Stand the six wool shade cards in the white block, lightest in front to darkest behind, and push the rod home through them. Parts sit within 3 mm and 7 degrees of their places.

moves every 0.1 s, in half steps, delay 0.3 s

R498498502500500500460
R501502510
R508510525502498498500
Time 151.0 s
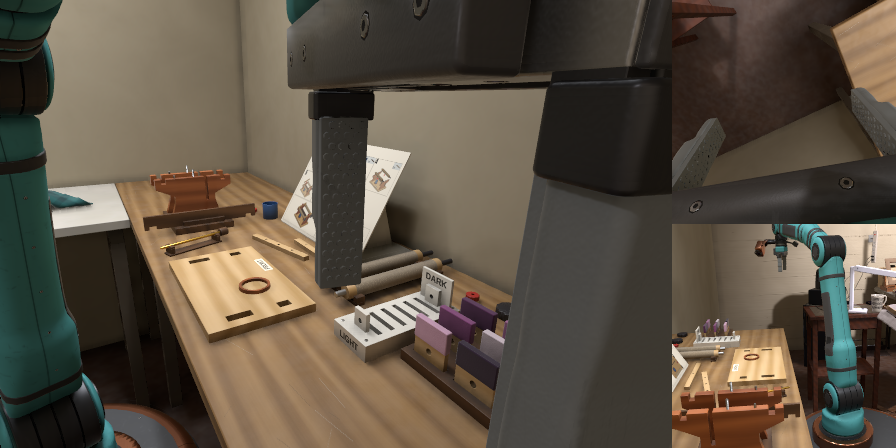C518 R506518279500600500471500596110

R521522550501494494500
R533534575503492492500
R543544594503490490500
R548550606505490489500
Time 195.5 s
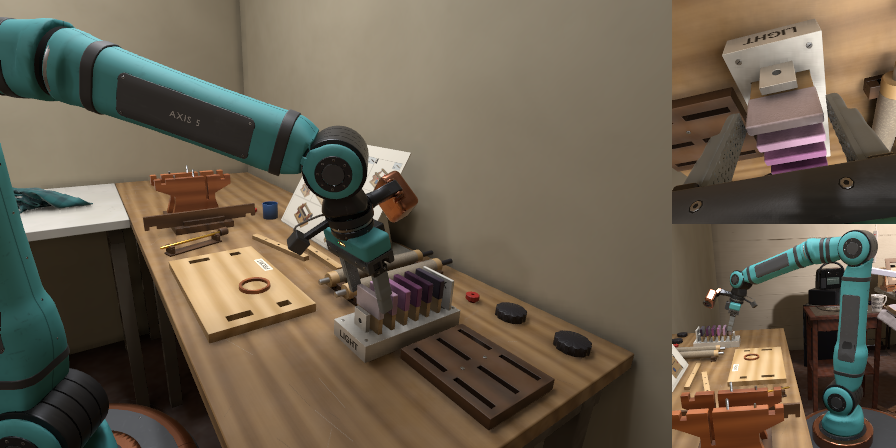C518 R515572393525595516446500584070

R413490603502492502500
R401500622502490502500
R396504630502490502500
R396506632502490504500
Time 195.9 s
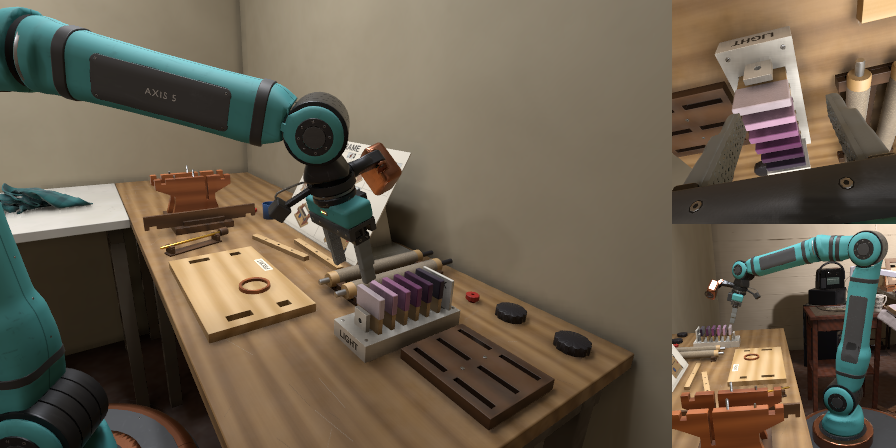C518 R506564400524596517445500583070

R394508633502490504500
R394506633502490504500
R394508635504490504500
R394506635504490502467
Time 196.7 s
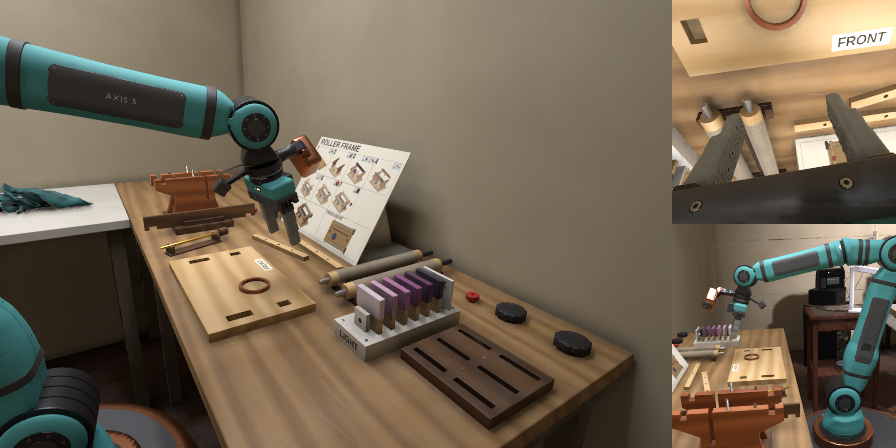C518 R469566446520596520435497576045

R394506635504490504500
R394506635502490504500
R394506635502490504500
R394510635502490504500
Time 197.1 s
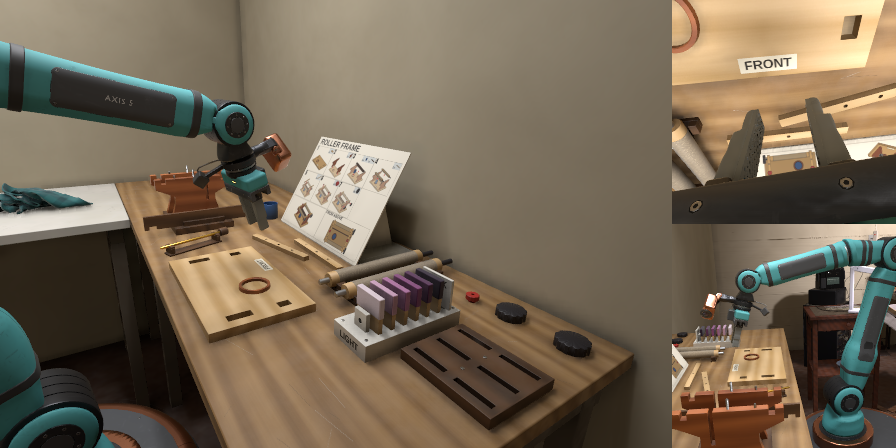C518 R452568468517596522431496572037

R394514637504490504500
R404526630504490504500
R417538618504490504500
R441548594
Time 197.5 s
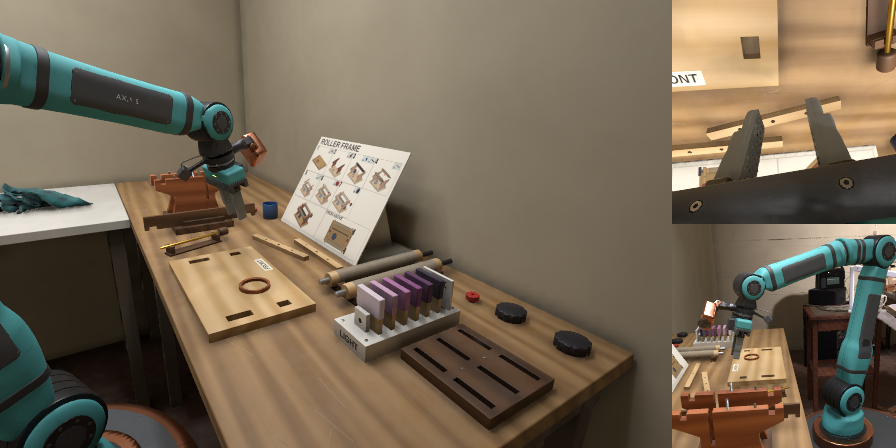C518 R435569491515596524427494568037

R464550566
R483540536502498502500
hold
R498506504
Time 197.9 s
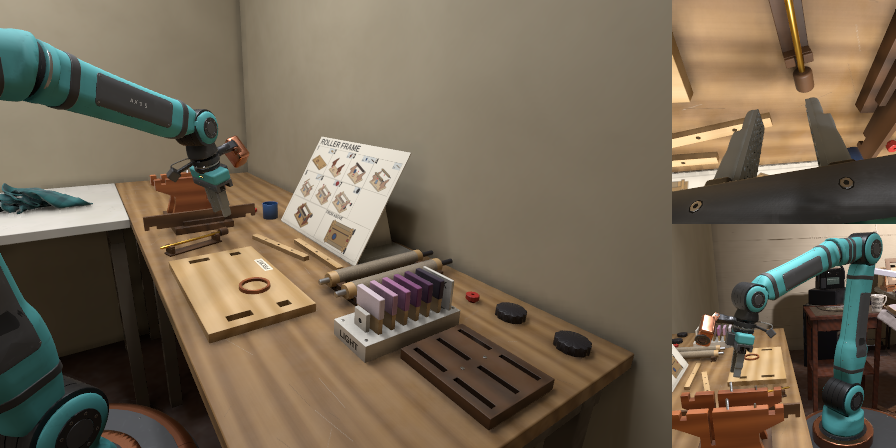C518 R424575507513596525425493565037

hold
hold
hold
R500498498
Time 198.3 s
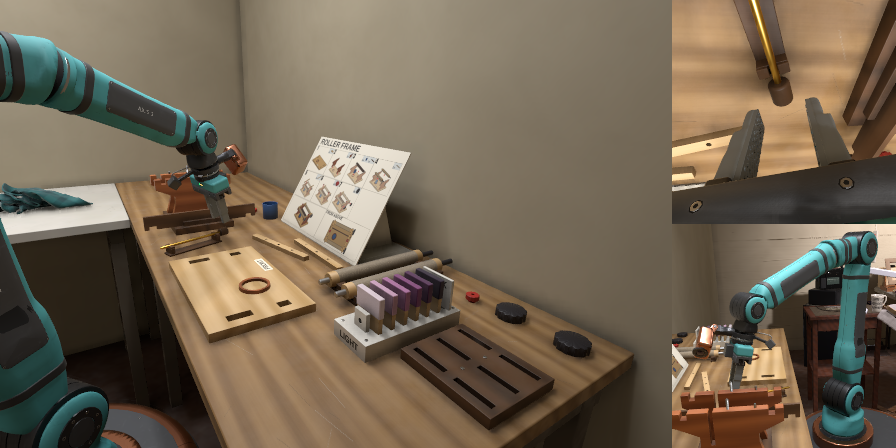C518 R423580510512596526424492565037

R502498496
hold
R500498496
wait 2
R500510500
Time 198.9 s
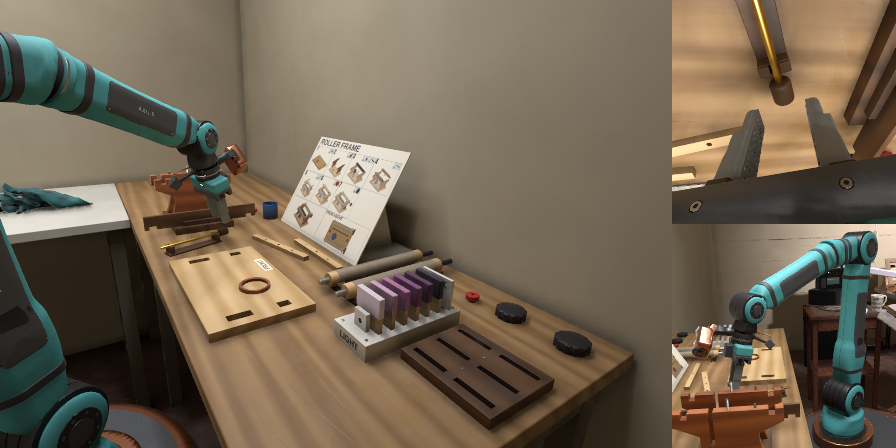C518 R423580510512596526424492565037

R502522504500498500500
R503538508
R505546512
R503546512
R503536510
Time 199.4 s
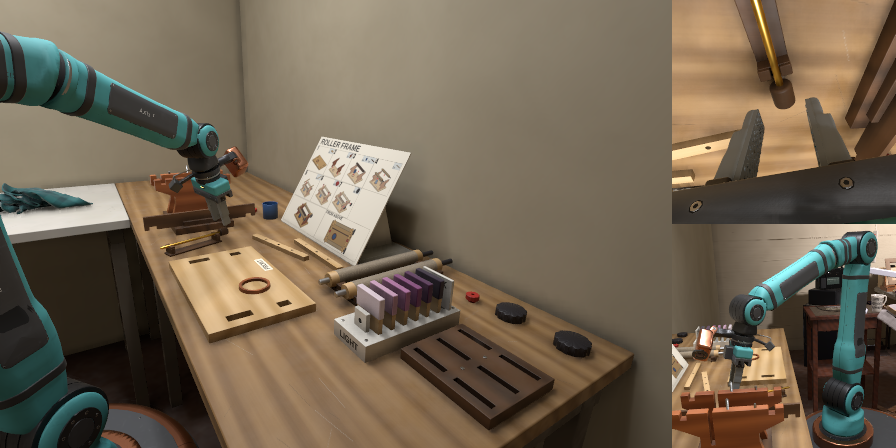C518 R423583510512596526424492564037

R502522504
R500508500500500500463
hold
hold
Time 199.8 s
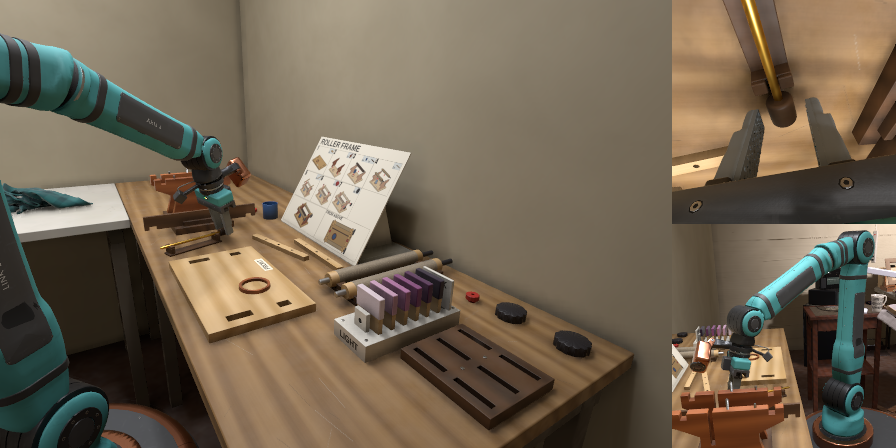C518 R424590512512596526424492564036

hold
R500494498
R500478498
R500458496
R504434484500504500500
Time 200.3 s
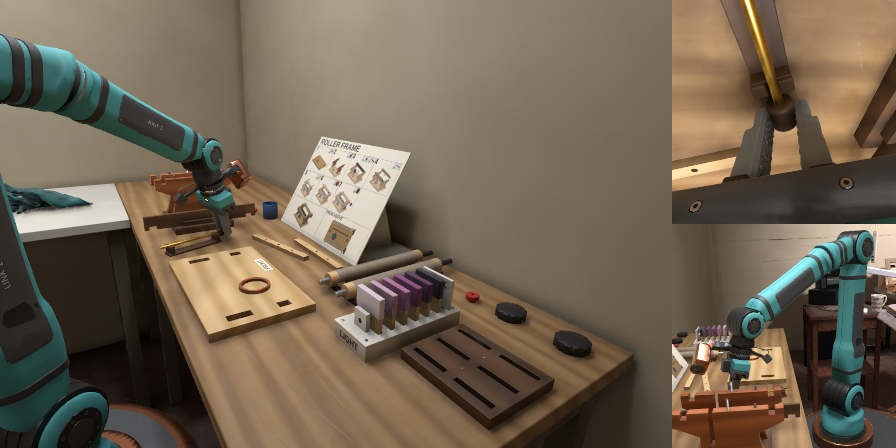C518 R424590512512596526424492564020

R509422467500510500500
R517430444500530500500
R523448424500552498500
R529472407498568498500
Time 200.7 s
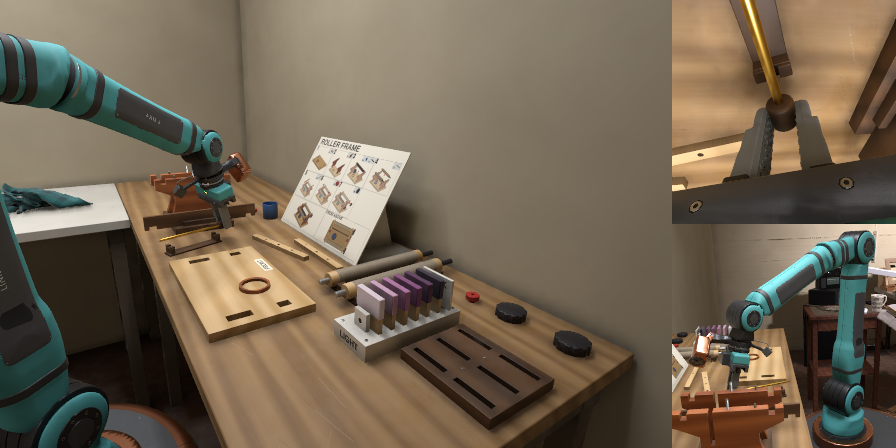C518 R425582510512596525425492566020

R534486392498574498500
R535496386496574500500
R535500382496576500500
R535500382496576498500
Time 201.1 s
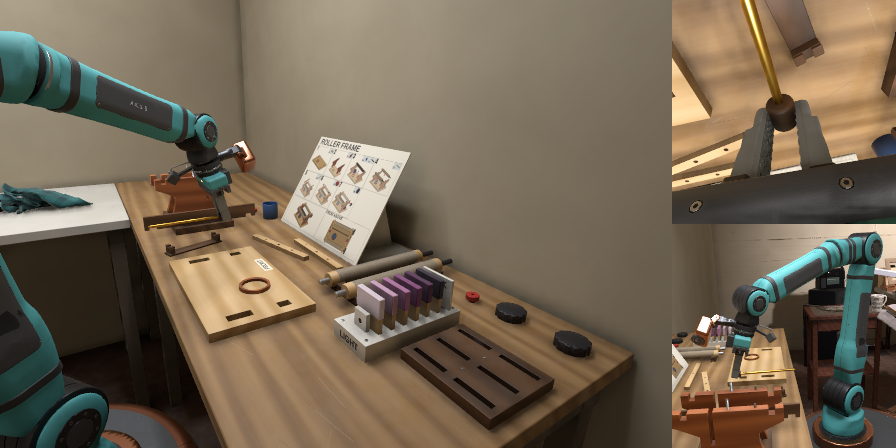C518 R430575494521596519455492589020

R535500380496576498500
R533498380496574498500
R533500378496574498500
R533500380496576498500
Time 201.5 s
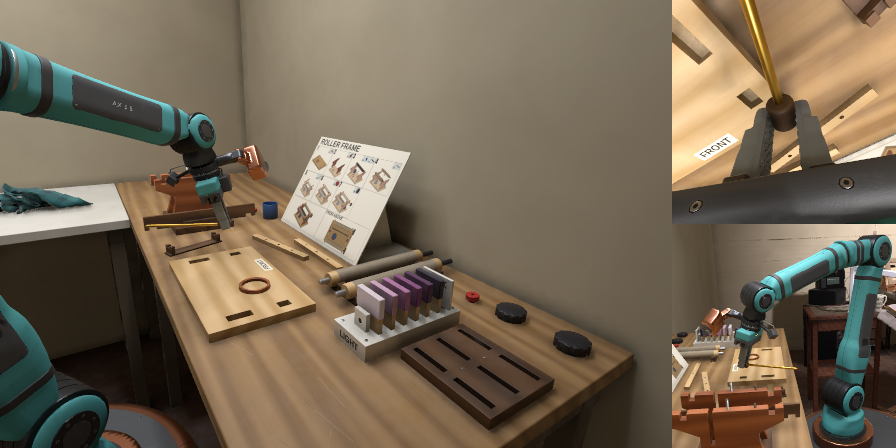C518 R436575477526596509492493599020

R533500380496576498500
R531500383496576500500
R531498383496574500500
R529500383496576500500
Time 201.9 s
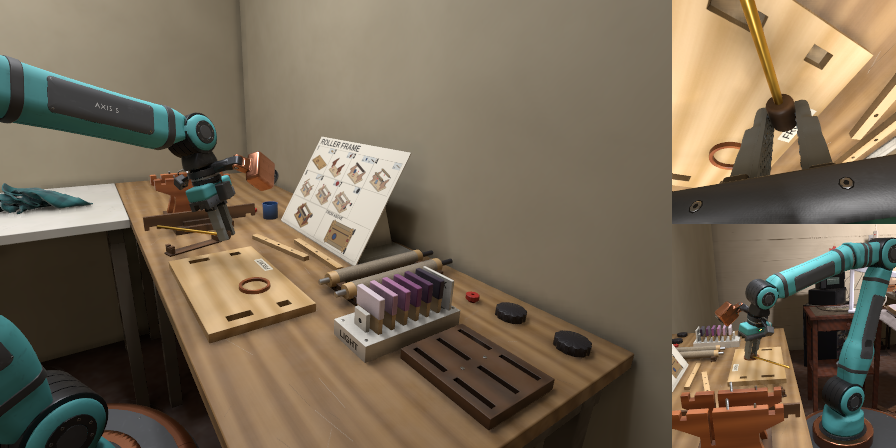C518 R442576457527596496535494593020

R529500381496576500500
R527500383496576500500
R527500383496574500500
R527500385498574502500
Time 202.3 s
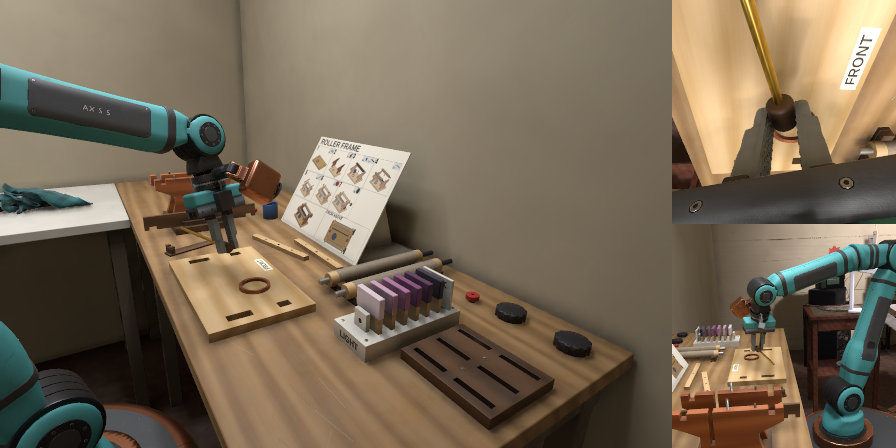C518 R447576438522596484571495570020

R529500385498574502500
R527498385498576502500
R527498385496576502500
R527500387498576502500
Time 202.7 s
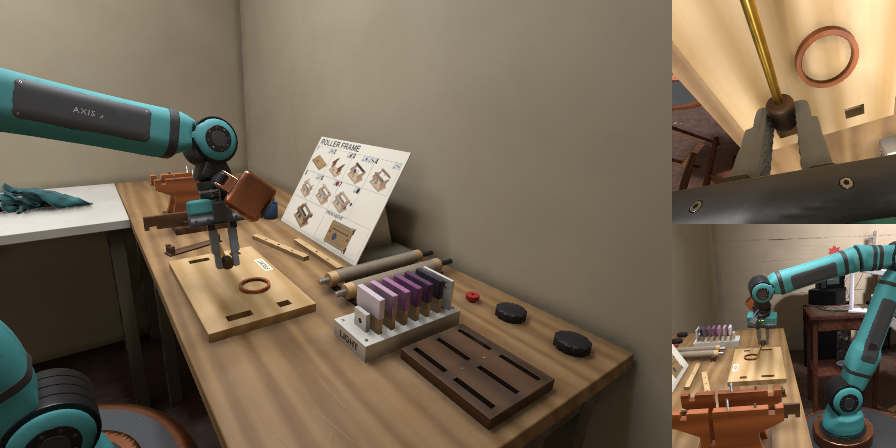C518 R452576419512597477594497533020

R527500387498576502500
R528500389498574502500
R527500387498574502500
R528500389498574502500
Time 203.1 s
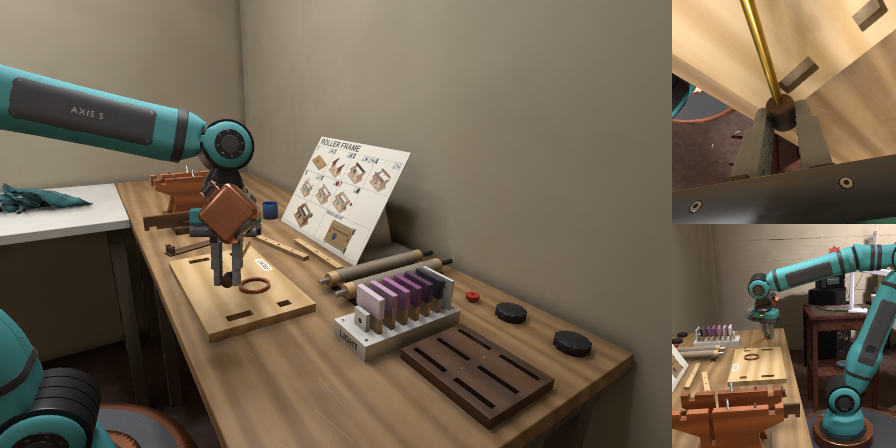C518 R457576400499597475599498490020

R530500389498576502500
R530502391498576502500
R530506395498574502500
R532520411498564502500
